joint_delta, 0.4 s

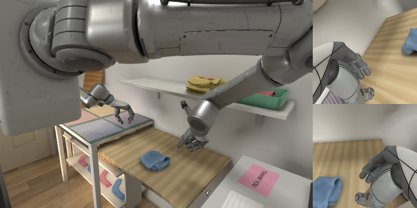R joints 72 74 -102 121 -149 28 -52, 493 -197 931, -8 62 -78, 95 -20 -25, 30, tips 15 28 134, 25 74 135, 6 74 135, -11 74 131. L joints 37 72 -83 122 -4 -34 74, 522 240 894, 18 -2 -98, -82 55 -16, 27, tips 15 -30 134, 25 -72 135, 7 -74 135, -12 -74 131. Torso joints 818. Base. Camera -68 -563 1299, 70 66 -29, 69 -72 2

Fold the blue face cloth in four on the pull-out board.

R502501499501502500499499t500500500m500501500r500501500 L468369507511447327559491t501492498i500505499m500503499r500501500 T498 B500500500
